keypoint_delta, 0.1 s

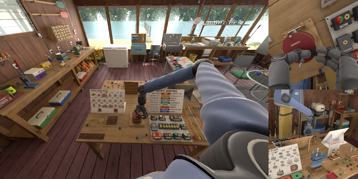R 68 833 564, 0 100 0, 86 0 -52, 14, tips 0 -19 158, 15 17 160, -15 18 160. Base. Camera 937, 0 63 77, 100 0 0

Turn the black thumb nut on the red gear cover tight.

R501501500516499500482499502t500511493i500491495m500491495 B500500500
